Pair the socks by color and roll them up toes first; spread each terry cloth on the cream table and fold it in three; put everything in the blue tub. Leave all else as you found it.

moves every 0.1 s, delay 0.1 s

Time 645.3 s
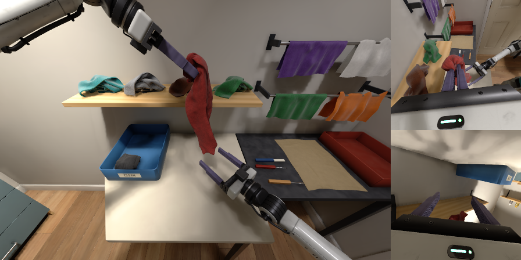C538 R516607345437500578422501437100e604603232 L501526350573566515520501402007e405511288 E500538

L506515504500511501500
L505510503500508501500
L502505501500504500500
hold
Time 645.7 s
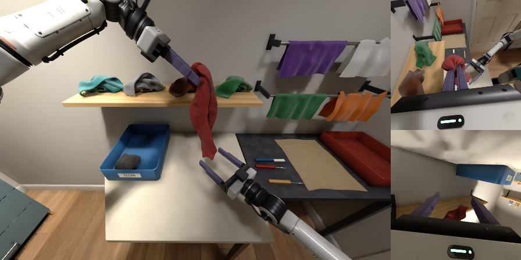C538 R516607345437500578422501437100e604603232 L504532352574567503505500400007e413515293 E500538

hold
hold
hold
hold
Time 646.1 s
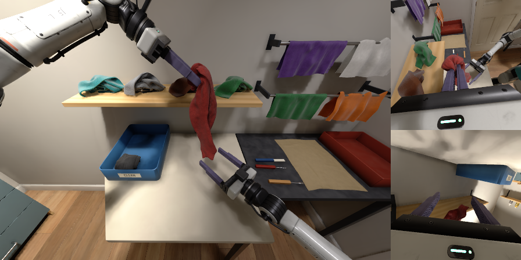C538 R516607345437500578422501437100e604603232 L503532352574567503505500400007e413516293 E500538

L500500500
hold
hold
hold
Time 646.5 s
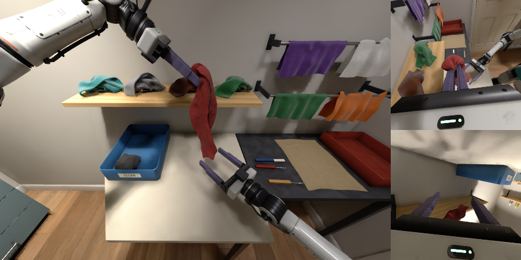C538 R516607345437500578422501437100e604603232 L503532352574567504505500400007e413516293 E500538

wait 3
Le502506503
Le504512506
Le504515506
Le506516507
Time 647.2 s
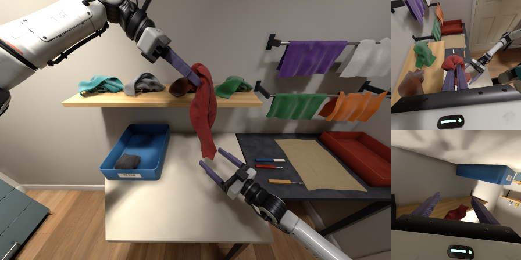C538 R516607345437500578422501437100e604603232 L504532352574567503504500400007e414518294 E500538

Le506515506
L500500500500500501500e506509504
L500499500502499504500e507500503
L500497500504498507500
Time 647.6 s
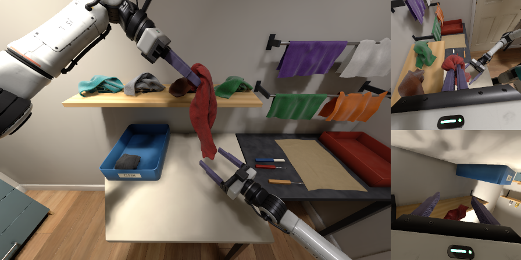C538 R516607345437500578422501437100e604603232 L504532352574567504505500400007e416524296 E500538

L500495499505497510500
L500495499505497512500
L500495500506497512500
L499496501506496512500
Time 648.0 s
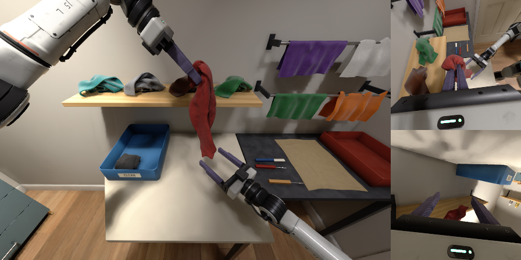C538 R516607345437500578422501437100e604603232 L503530352563577511508508401007e419518296 E500538

L499496500506496512500
L499495500506496512500
L500495500506496513500
L499496500506496513500
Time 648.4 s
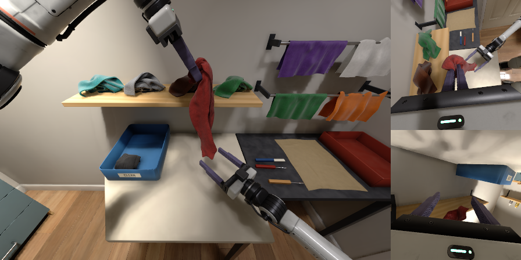C538 R516607345437500578422501437100e604603232 L503528352547585522512519402007e424510294 E500538

L499496500506496512500
L499496500506496512500
L499496500506496512500
L500496500506497512500
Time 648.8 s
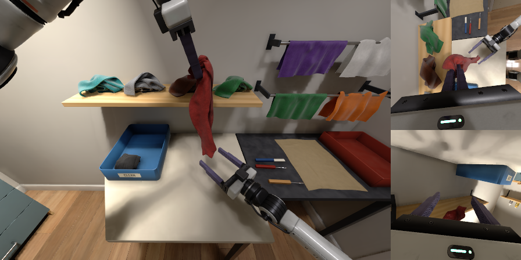C538 R516607345437500578422501437100e604603232 L503527352529590532514530405007e431503292 E500538

L499497500506498513500
L499497500505499513500
L499496500505500513500
L499496500505501513500
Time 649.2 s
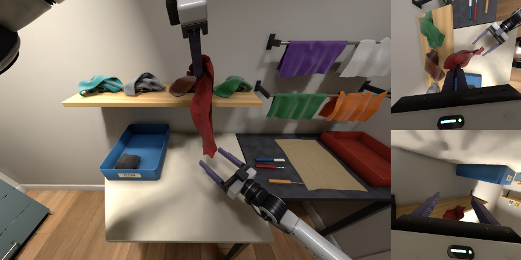C538 R516607345437500578422501437100e604603232 L502525352510591541510540409007e439498290 E500538

L500497500505501514500
L500497500504501514500
L500496500505500513500
L500496500505500513500
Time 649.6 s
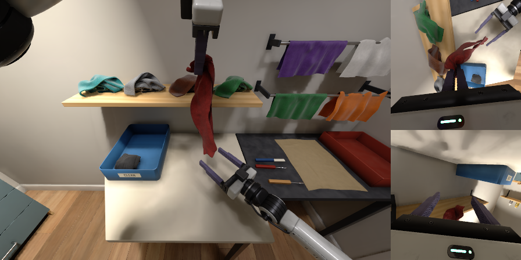C538 R516607345437500578422501437100e604603232 L502524352492588547500547412007e448495287 E500538

L499496500505501514500
L500497500504501514500
L500497500504501513500
L500497501505501512500
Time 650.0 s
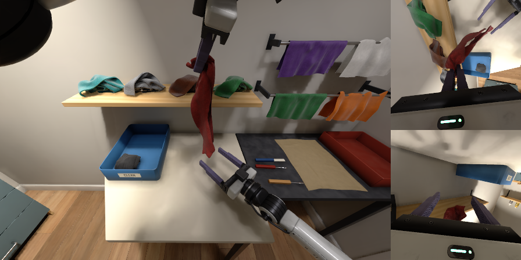C538 R516607345437500578422501437100e604603232 L502522352474581553489552415007e457493284 E500538

L500498500504500509500
L501499500502500506500
hold
hold
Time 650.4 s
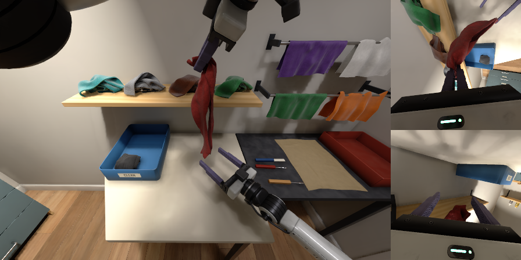C538 R516607345437500578422501437100e604603232 L502521352464574557481554418007e462493282 E500538

L499499500
hold
L500500500
hold
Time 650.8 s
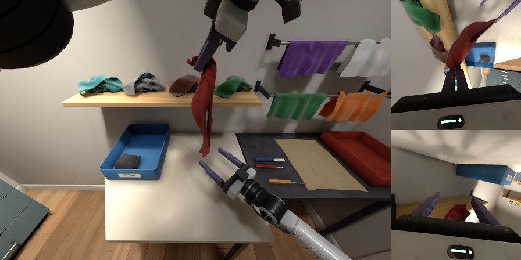C538 R516607345437500578422501437100e604603232 L502521352463574557481554418007e462493282 E500538

hold
hold
hold
hold
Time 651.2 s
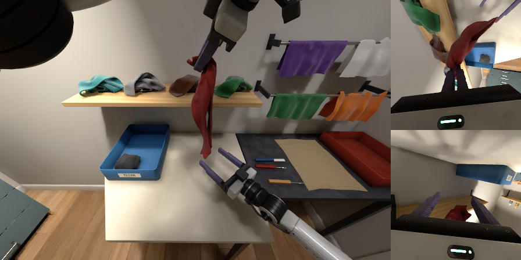C538 R516607345437500578422501437100e604603232 L502521352463574557481554418007e462493282 E500538

hold
hold
hold
hold
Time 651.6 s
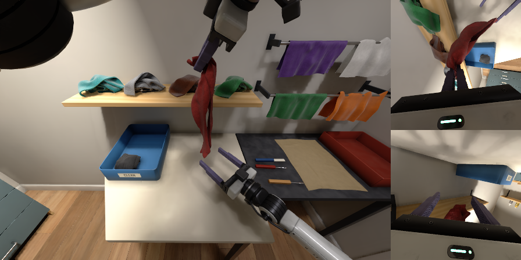C538 R516607345437500578422501437100e604603232 L502521352463574557481554418007e462493282 E500538

hold
R494500500 L500501500
R489500500 L500503500
R485500500 L500505500499500499500
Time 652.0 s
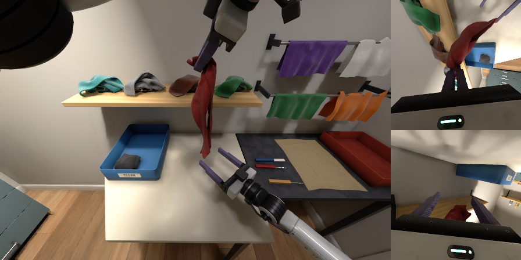C538 R515607345437500578422501437100e603603232 L502521352463574557481554418007e462493282 E500538

R485500501 L500508500498500498500
R491500501 L500510500498499499500
R497500500 L500512500499498499500
L501514500499497499500
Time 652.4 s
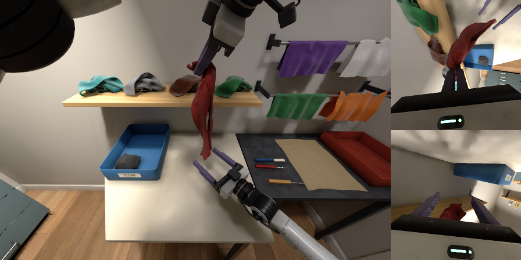C538 R509607345437500578422501437100e598606233 L502525352464576555483552416007e461494283 E500538

L500516500498497499500
L500519500498497499500
L500521500498497500500
L500518500499497500500
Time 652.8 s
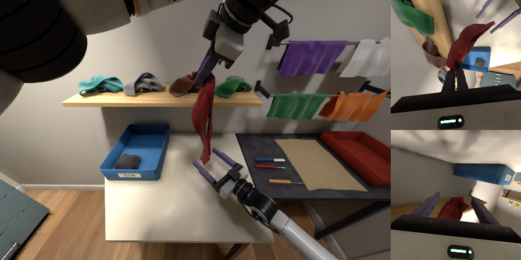C538 R509607345437500578422501437100e598606233 L502532352463578551488550414007e461497285 E500538

L501513500499498499500
L500507500
L500502500500500500500
hold
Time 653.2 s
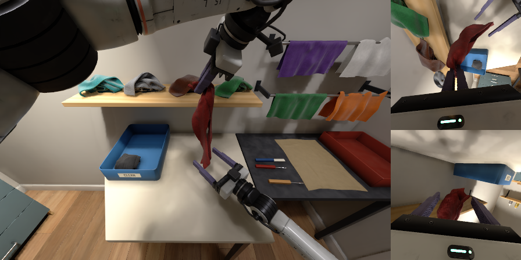C538 R509607345437500578422501437100e598606233 L502538352462579548491549413007e462500287 E500538

hold
hold
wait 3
R500499500500500500494
hold
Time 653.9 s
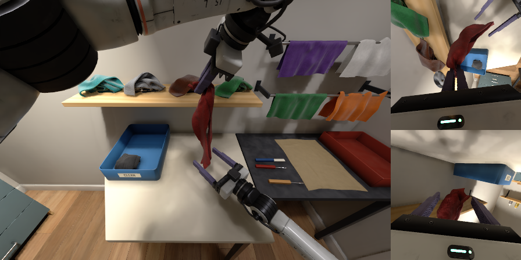C538 R509607345437500578422501437100e598606233 L502538352462579549491549413007e462500287 E500538

R500500500500500500494
hold
R500500500500500500494
R500500500
R500500500500500500494
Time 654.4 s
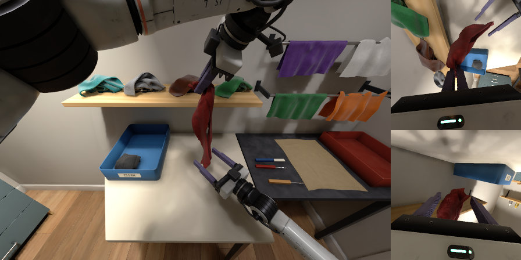C538 R509607345437500578422501437094e598606233 L502538352462579549491549413007e462500287 E500538

R500500500500500500494
hold
R500500500500500500494
hold
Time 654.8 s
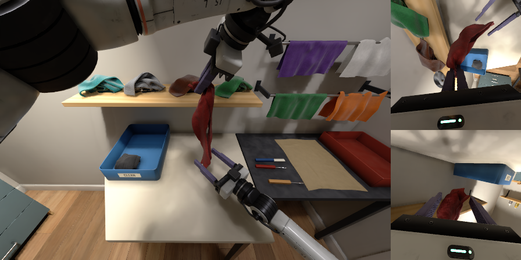C538 R509607345437500578422501437082e598606233 L502538352462579549491549413007e462500287 E500538

R500500500500500500494
hold
R500500500500500500494
hold
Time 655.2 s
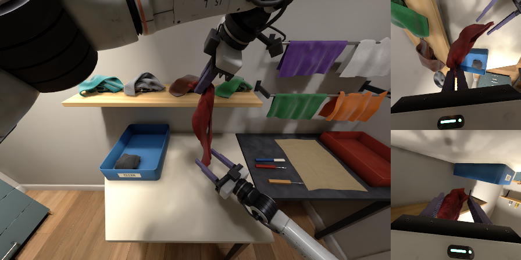C538 R509607345437500578422501437070e598606233 L502538352462579549491549413007e462500287 E500538

R500500500500500500494
hold
R500500500500500500494
hold
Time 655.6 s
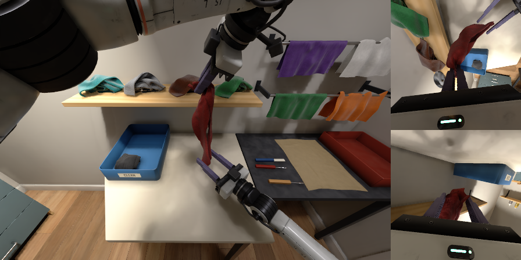C538 R509607345437500578422501437058e598606233 L502538352462579549491549413007e462500287 E500538

R500500500500500500494
hold
R500500500500500500494
hold
